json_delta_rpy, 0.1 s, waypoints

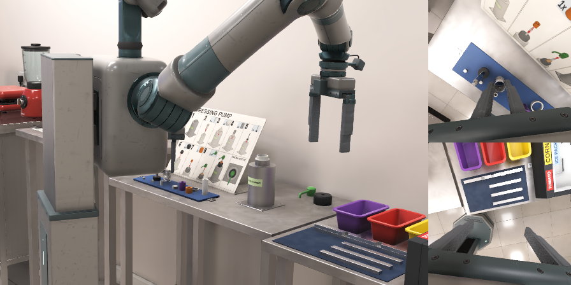R 479 -312 318, 0 0 -100, 0 -100 0, 128. L 347 546 60, 0 0 -100, 92 -38 0, 28. Base. Camera -384 -1582 602, 39 90 -19, 92 -39 3

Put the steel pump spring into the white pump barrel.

{"right": {"position": {"x": -0.2, "y": -0.8, "z": -0.1}, "rotation": {"roll": 0.1, "pitch": -0.1, "yaw": 0.0}}, "left": {"position": {"x": 8.8, "y": -13.5, "z": 36.8}, "rotation": {"roll": 0.1, "pitch": -0.2, "yaw": 0.0}, "grip": 0.00}, "base": {"forward": -0.1, "left": 0.1, "turn_left": 0.0}}
